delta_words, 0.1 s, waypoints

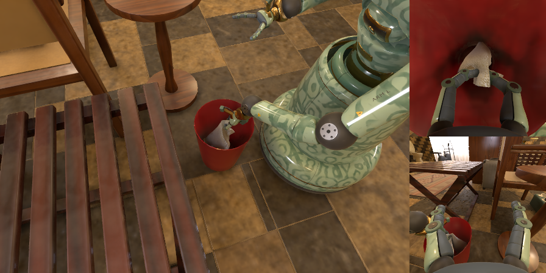R 121 463 634, -88 7 -48, -48 -9 87, 83, tips 0 -50 96, 0 49 97. L 81 736 456, -39 90 16, 37 -1 93, 1, tips 0 10 94, 0 -2 91. Camera 996, 1 88 48, 100 -1 0

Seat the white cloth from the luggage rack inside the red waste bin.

R right 0 tipaway 0 L left 5 down 53 away 3 tipaway 0 close 1t500471477i500530468
